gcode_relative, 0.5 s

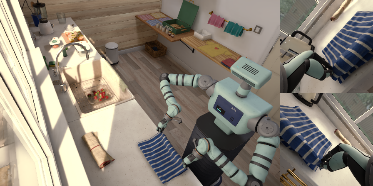R 414 -208 972, 0 0 -100, 100 -1 0, 0, tips 13 32 105, 18 41 105, 2 39 105. L 431 76 971, 0 0 -100, -100 2 0, 0, tips 14 -29 104, 18 -41 105, 3 -36 104. Base. Camera 1010 366 2063, -42 -61 -67, -85 52 6

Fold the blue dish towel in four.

T1 G91 G1 X4.2 Y-0.6 Z-14.6 A0.0 B1.6 C0.0 S0.0
T2 G91 G1 X3.4 Y-0.5 Z-14.1 A-0.5 B1.5 C0.0 S0.0
